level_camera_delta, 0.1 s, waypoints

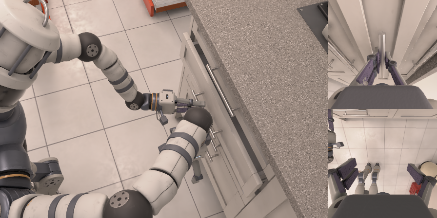R 122 994 390, 0 100 0, 34 0 -94, 120. L 199 1172 665, 100 3 -4, 3 -100 0, 11. Camera 1824, 5 87 48, 100 -6 0

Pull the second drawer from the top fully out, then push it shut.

R500500500500500500500 L409500466499501500490
